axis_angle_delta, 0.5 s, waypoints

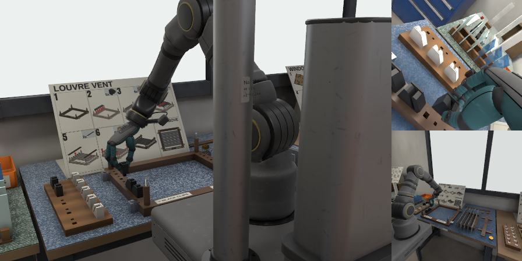R 454 145 76, 0 0 -100, 0 100 0, 11, tips 13 27 104, 18 50 105, 4 51 105. Base. Camera -446 440 421, 83 -49 -26, -51 -86 -1

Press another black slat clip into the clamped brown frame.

position: 0.0 -0.4 -1.5; rotation: -0.95 0.29 0.11 0.2; gripper: 0.0; thumb: 0.2 1.6 -0.6; index: -0.2 -1.0 -0.4; middle: 0.0 -0.4 -0.2
base: 0.0 0.1 0.0
